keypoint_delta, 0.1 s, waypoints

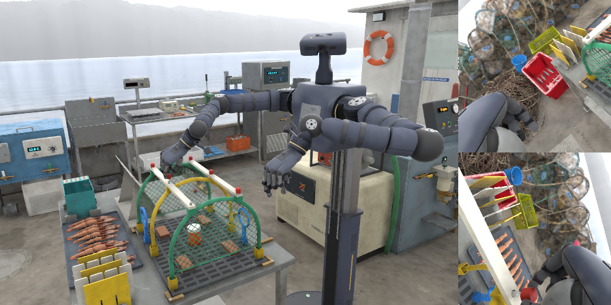R -259 474 1266, -31 90 31, -73 -1 -68, 6, tips 15 31 125, 16 60 126, 6 44 68, -10 41 60, -22 40 54. L 131 417 943, -1 100 1, 93 0 37, 18, tips 15 -23 124, 15 -71 126, 7 -43 74, -10 -41 66, -22 -39 60. Base. Camera 829, -1 29 96, 100 3 0

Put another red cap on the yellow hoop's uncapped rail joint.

R501520502492501493500500501t500505499i501494499m500500500r499501499l500500500 L499500500496500498504500502t500500500i500501500m500500500l500500500 B500500500
